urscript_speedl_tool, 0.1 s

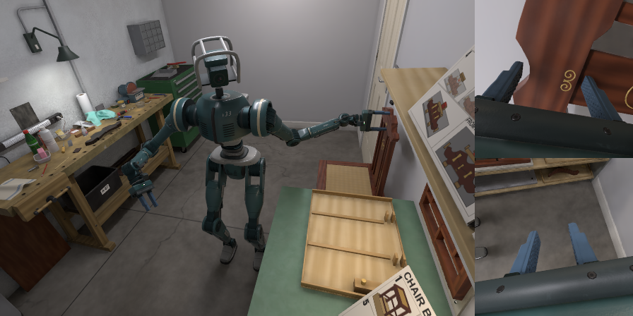R -493 817 917, 43 75 -50, -38 -35 -86, 41. L 729 668 1280, 95 -1 -30, 1 100 0, 82. Base. Camera 1713, -6 54 84, 99 10 0

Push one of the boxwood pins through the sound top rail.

speedl(in_tool([0.000, 0.000, 0.000, 0.00, 0.00, 0.00]), a=5) # right
rq_move(161) # right
speedl(in_tool([0.013, 0.034, -0.118, -0.02, 0.00, 0.04]), a=5) # left
rq_move(65) # left
set_base([0.000, 0.000, 0.00])
